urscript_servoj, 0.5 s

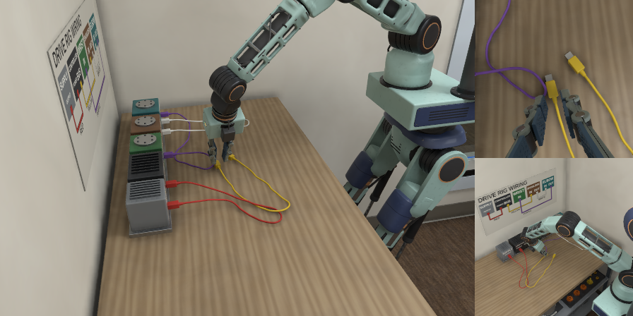R joints -25 56 -12 77 -18 54 111, 616 65 52, 6 -41 -91, -99 -15 0, 23. Torso joints 383. Base. Camera 736 1088 649, -14 -85 -51, -98 19 -3
servoj([-0.4322, 0.9722, -0.2036, 1.3445, -0.3212, 0.9343, 1.9389])
rq_move(212)
set_torso([0.383])
set_base([0.000, 0.000, 0.0000])

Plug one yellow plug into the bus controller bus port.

servoj([-0.4331, 1.0211, -0.2058, 1.3372, -0.3198, 0.8927, 1.9502])
